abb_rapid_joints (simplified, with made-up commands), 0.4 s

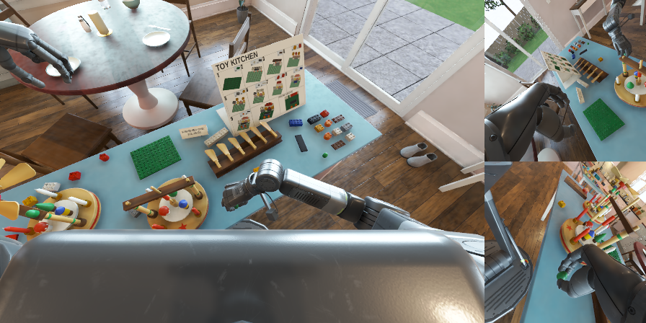R joints 23 27 -66 114 52 -66 -36, 210 26 66, 0 0 -100, -22 98 0, 11, tips 15 32 124, 24 58 126, 6 59 125, -10 40 61, -21 40 55. L joints 79 73 -54 73 113 -96 -59, 431 469 423, 0 0 -100, -42 91 0, 44, tips 15 -17 124, 24 -76 125, 6 -76 126, -10 -40 66, -21 -39 60. Torso joints 372. Base. Head 0 62. Camera 56 3 705, 47 0 -88, 0 -100 0
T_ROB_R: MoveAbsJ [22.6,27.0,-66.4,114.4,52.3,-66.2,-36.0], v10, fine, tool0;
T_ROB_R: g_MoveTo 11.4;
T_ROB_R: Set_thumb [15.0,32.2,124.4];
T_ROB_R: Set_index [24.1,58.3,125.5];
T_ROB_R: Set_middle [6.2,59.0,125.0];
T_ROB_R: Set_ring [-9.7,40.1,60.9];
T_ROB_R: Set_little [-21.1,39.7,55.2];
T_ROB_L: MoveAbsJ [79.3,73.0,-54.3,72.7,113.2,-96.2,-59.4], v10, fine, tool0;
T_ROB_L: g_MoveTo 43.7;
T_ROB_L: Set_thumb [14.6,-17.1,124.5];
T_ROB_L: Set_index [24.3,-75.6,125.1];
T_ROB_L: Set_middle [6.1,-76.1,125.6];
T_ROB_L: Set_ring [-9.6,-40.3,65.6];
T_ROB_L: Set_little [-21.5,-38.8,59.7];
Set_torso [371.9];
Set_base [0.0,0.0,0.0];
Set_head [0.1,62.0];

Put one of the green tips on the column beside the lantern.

T_ROB_R: MoveAbsJ [30.5,19.9,-62.3,123.4,54.5,-80.7,-22.1], v300, fine, tool0;
T_ROB_R: g_MoveTo 0.0;
T_ROB_R: Set_thumb [16.1,44.5,120.9];
T_ROB_R: Set_index [22.4,51.4,123.5];
T_ROB_R: Set_middle [6.0,54.0,123.0];
T_ROB_R: Set_ring [-9.7,41.2,57.2];
T_ROB_R: Set_little [-21.3,41.0,52.2];
T_ROB_L: MoveAbsJ [79.4,73.0,-54.3,72.7,113.2,-96.3,-59.5], v10, fine, tool0;
T_ROB_L: g_MoveTo 43.8;
T_ROB_L: Set_thumb [14.7,-16.5,124.5];
T_ROB_L: Set_index [24.3,-75.3,125.0];
T_ROB_L: Set_middle [6.0,-76.0,125.6];
T_ROB_L: Set_ring [-9.7,-39.5,65.4];
T_ROB_L: Set_little [-20.8,-39.5,58.8];
Set_base [-0.1,-0.1,0.0];
